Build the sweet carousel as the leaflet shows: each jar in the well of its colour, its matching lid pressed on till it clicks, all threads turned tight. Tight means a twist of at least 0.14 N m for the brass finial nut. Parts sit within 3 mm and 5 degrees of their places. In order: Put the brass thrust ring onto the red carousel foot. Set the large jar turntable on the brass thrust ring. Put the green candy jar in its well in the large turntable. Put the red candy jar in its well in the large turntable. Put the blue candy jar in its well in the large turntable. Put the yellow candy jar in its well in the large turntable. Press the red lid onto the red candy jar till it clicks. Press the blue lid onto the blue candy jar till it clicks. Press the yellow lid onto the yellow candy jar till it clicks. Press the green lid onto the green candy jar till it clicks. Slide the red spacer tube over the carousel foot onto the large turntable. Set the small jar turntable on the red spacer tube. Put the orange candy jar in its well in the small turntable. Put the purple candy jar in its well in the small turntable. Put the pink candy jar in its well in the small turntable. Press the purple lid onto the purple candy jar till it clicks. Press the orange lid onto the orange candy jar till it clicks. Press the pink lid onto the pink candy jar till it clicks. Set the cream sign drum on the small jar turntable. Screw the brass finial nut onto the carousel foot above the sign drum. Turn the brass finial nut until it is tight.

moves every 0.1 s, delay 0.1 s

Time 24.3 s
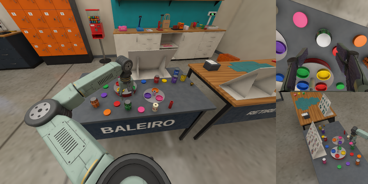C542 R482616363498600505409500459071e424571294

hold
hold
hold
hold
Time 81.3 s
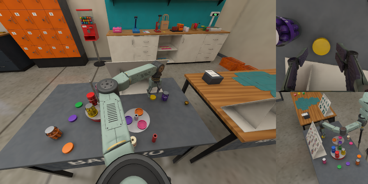C542 R533635390500600500404500471069e467573329

R501524502
R500517501500500500460
R500507500500500500460
R500502500500500500460
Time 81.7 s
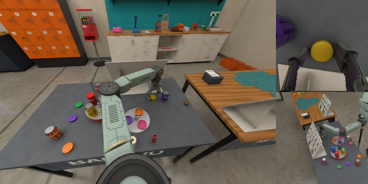C542 R534643391500600500404500471066e468577330

R500501500500500500460
R500501500500500500460
R500500500500500500490
R500500500500500500490
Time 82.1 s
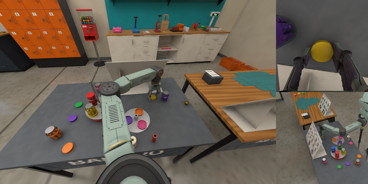C542 R534644391500600500404500471052e468577330

R500500500500500500490
R499492498
R496477496
R487466490
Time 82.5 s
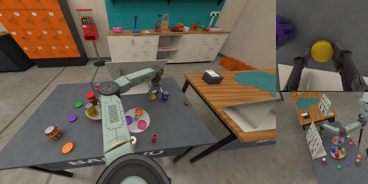C543 R533641390500600500404500471052e467577329

R475464481500499500500
R465467474
R461469470500499500500
R460472469499499500500
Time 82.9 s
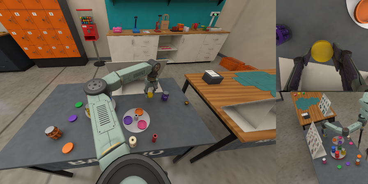C542 R523627382500600501405500470052e457569324

R459473468499498500500
R459474469
R459475469499499500500
R457476470498499500500e467494465
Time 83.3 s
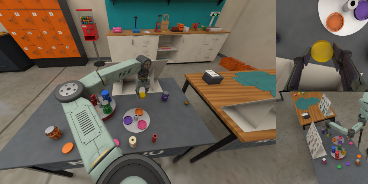C542 R506616369500600501405501468052e440563311

R455477472
R453478474499498500500
R452480476
R450482477
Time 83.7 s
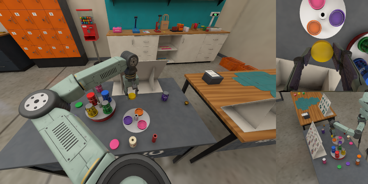C542 R488607358501600501406501466052e427561296

R449484480499499500500e481483455
R447486482499498501500e485481456
R446488484e487490460
R445490487500499500500e487501463
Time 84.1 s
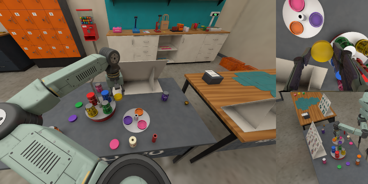C542 R467601350500600500407500464052e418556278

R445492489500498500500e490501467
R444493489e495489467
R444493490e497488469
R445499490500499500500e497496474
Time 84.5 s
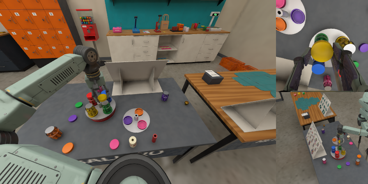C542 R444597345500600500407500463052e414555263

R448509491500498500500
R459520493
R475529496
R491526499
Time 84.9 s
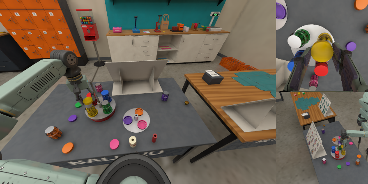C542 R425602341501600500408501461052e413556254

R498514500
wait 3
R500500500
R499502500
R498507500
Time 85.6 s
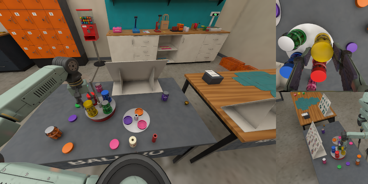C542 R424607341500600500408500461052e412560253

R498511500
R499513500
R500513501
R500512501
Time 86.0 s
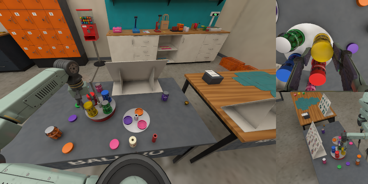C542 R423611341500600500408500461052e411561252

R500511500
R500515500
R500517500
R501515501499500500500
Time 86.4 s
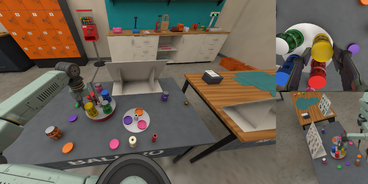C542 R423613342500600501408500461052e411563253

hold
hold
hold
R501502501
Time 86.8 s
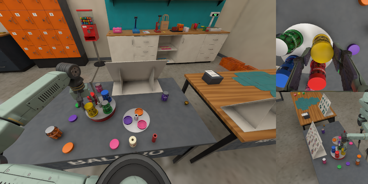C542 R423614342500600501408500461052e411563253

R501494501
R501492501
hold
R500498500
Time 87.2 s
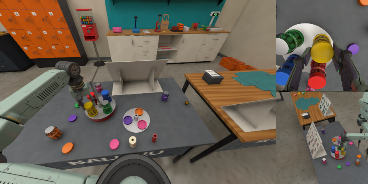C543 R423612341500600500408500461052e411562252

hold
R500500500
R500502500
R500505500500500500514
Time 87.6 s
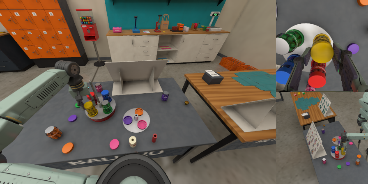C542 R423612341500600500408500461052e411562252

hold
R500502500
hold
hold
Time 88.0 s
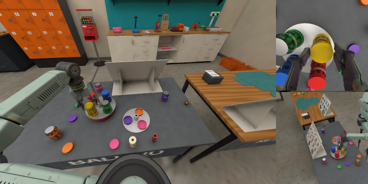C542 R423613342500600500408500461064e411562253

R500500500
R500497500
R497485500500499500500
R491474500500497500500
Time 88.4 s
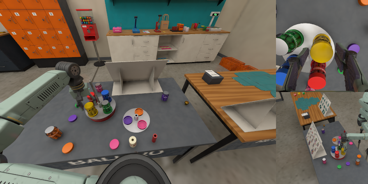C542 R423612341500600500408500461066e411562252

R473476501500492500503
R456487502500486500500
R447501507500482500500
R447509513500481500500
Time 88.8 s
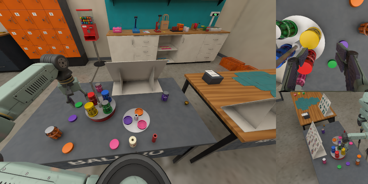C542 R410605342500600500414500448069e412559253

R452517521500481501500
R458525527500482501500
R465531533500483501500
R471534536500484501500
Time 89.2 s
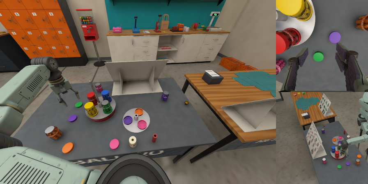C542 R391612351501600500431501428069e413562262

R477537538500486501500
R482539535501488501500
R487539527501491502500
R492534517501494502500
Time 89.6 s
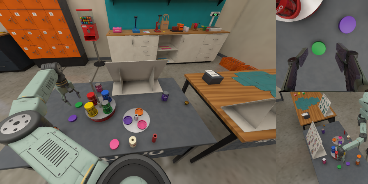C542 R382627365502600500446501416069e417569281

R497520507
hold
R500501501
hold
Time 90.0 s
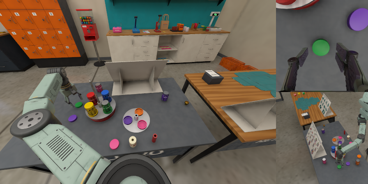C542 R381634368500600500449500414069e419574286

hold
R499512502
R498522504
R499526504
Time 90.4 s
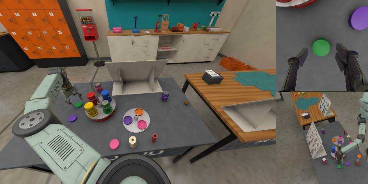C542 R381637368500600500449500414069e419575286

R500520502500500500460
R500511500500500500460
R500504500500500500460
R500501500500500500460
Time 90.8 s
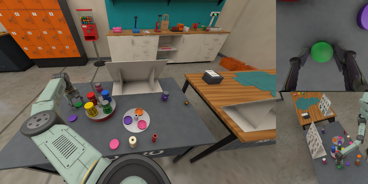C542 R380644369500600500449500414060e420579288

R500500500500500500460
R500500500500500500490
R500500500500500500490
R500500500500500500490
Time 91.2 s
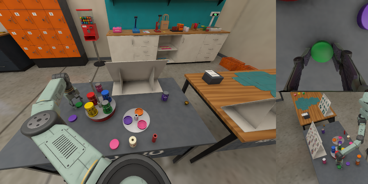C542 R380644369500600500449500414052e420579288

R500497500
R501484498
R504468495
R511456487
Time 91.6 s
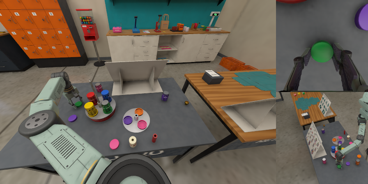C543 R381640368500600500449500414052e420578287

R519454478
R525458470
R529462465
R532467463
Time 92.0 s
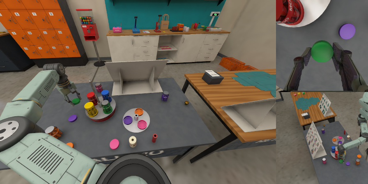C542 R389622359499600501449500414052e415568275

R533470461
R534472461
R535472461
R537472463
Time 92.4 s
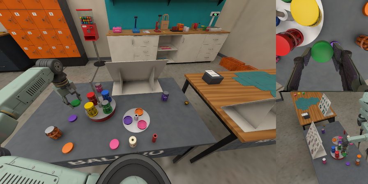C542 R402610344499600501449500414052e412561256

R539471467
R543470475
R547470484
R548473501
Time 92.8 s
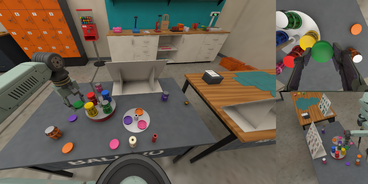C542 R419598332499600501449500414052e413554243

R548477516
R546486530
R543498536
R533518532
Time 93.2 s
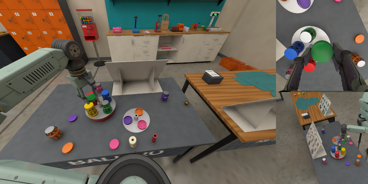C542 R438590339500600500449499414052e415547251

R525536524
R514542514
R507538506
R501523501
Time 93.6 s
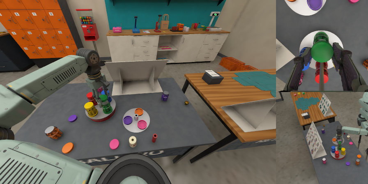C542 R447603348500600499449500414052e416550263

R500509500
hold
hold
R500507500
R500514500
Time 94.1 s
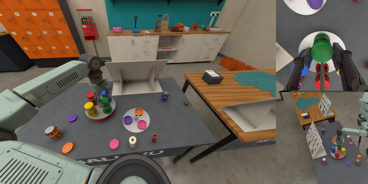C542 R447607348500600500449500414052e415553264

R501517500
R501515500
R500514500
R499515500
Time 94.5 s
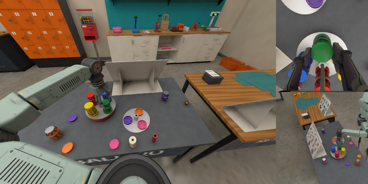C542 R447613348500600500449500414052e414556264

R499515500
R499514500
hold
hold
